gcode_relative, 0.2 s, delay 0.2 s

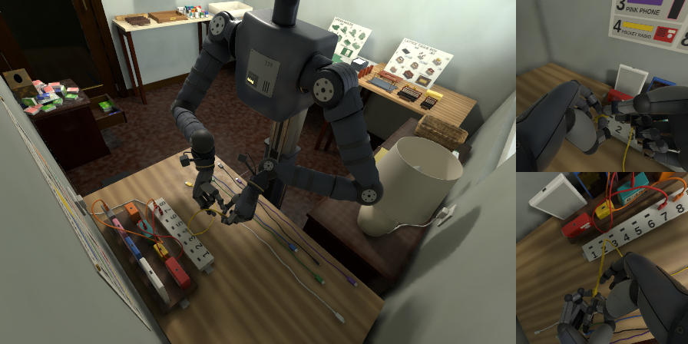R 417 143 192, -9 85 -51, 50 -41 -76, 15, tips 15 26 124, 15 68 125, 6 43 74, -10 40 66, -22 39 60. L 416 164 169, 55 -41 -72, -69 -71 -12, 0, tips 18 -37 106, 19 -55 108, 7 -45 63, -10 -43 56, -22 -42 51. Base. Camera 708 497 856, -56 -42 -72, -69 71 12

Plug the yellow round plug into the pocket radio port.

T1 G91 G1 X1.0 Y1.6 Z-0.1 A0.0 B0.0 C0.0 S9.7
T1 M100 (thumb) -0.6 4.4 0.1
T1 M100 (index) -0.3 -4.6 0.0
T2 G91 G1 X0.0 Y0.0 Z0.0 A0.0 B0.0 C0.0 S0.2
